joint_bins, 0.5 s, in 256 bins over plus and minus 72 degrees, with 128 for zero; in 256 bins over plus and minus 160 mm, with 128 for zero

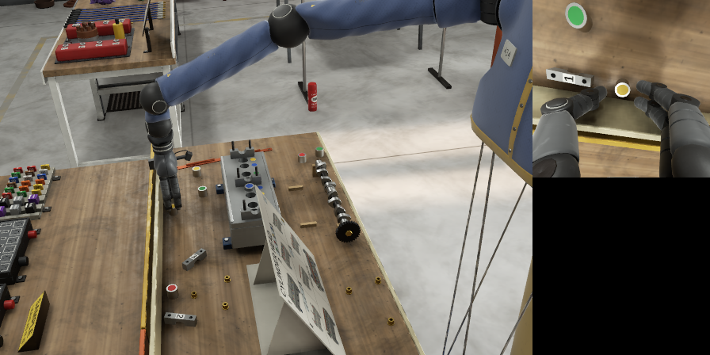R joints 79 32 -110 41 -66 12 8, 960 -508 54, 0 0 -100, -9 100 0, 47, tips 0 -36 177, 15 34 178, -15 34 178. Torso joints 897. Base. Camera 873 1090 1081, -12 -84 -52, -98 17 -5

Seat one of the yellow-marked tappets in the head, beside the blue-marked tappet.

125 126 128 123 130 129 126 45 128 136 128 128 121 128 128 121 128 128 128 128 128
